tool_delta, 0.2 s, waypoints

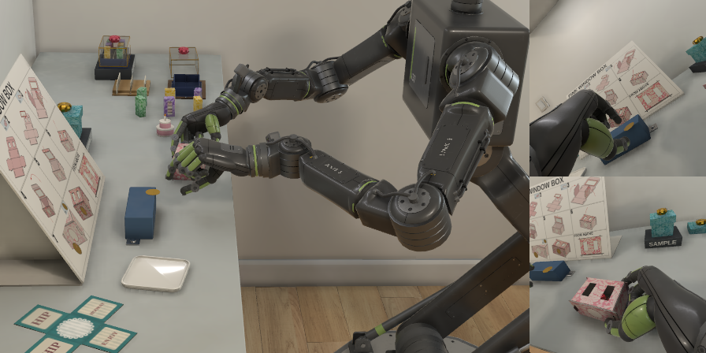R -122 730 1737, -3 65 -76, -100 -4 1, 32, tips 15 20 124, 16 88 125, 6 45 63, -10 43 56, -22 42 51. L -135 688 1511, -72 69 -4, 69 72 4, 13, tips 15 -27 125, 15 -67 126, 6 -44 74, -10 -40 66, -21 -39 60. Base. Camera 1576, 1 41 91, 100 -4 0

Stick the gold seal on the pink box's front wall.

R500500500500500500485t501510498i500490500m500499500r500500500l500500501 L500504516513500500499t500500500i500500500m500500500r500500500l500500499 B500500500
